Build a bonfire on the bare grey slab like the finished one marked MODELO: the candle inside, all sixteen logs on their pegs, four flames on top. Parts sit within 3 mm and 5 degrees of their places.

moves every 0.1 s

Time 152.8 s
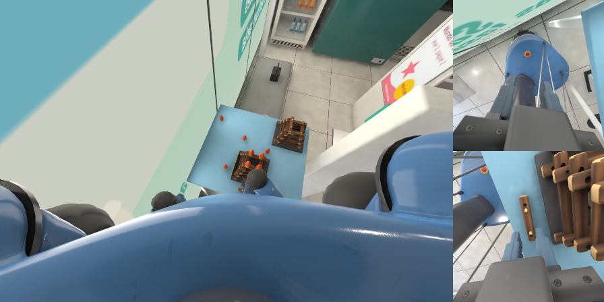C565 R529700280500600500541500591025e577645216 L446700260500600500581500559042e444635180

B499500465
B499499451
B499499443
B498500442
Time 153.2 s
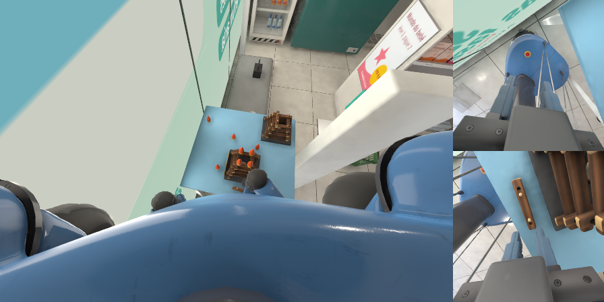C565 R529700280500600500541500591025e577645216 L446700260500600500581500559042e444635180

B498500448
B499500461
B500500479
hold
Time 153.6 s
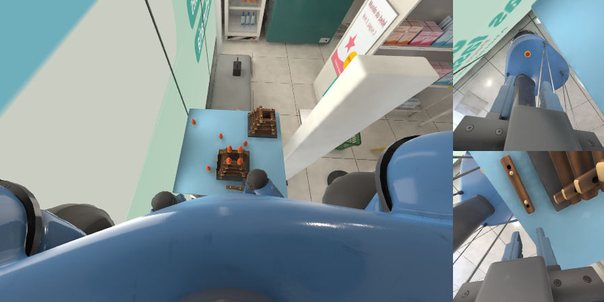C565 R529700280500600500541500591025e577645216 L446700260500600500581500559042e444635180

hold
hold
hold
R499500500500499500500
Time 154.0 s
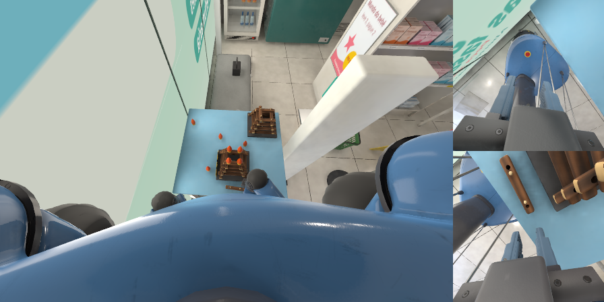C565 R529700280500600500541500591025e577645216 L446700260500600500581500559042e444635180

R491501503500495500500
R481504507500491500500
R473512511500487500500
R470519513500484500500
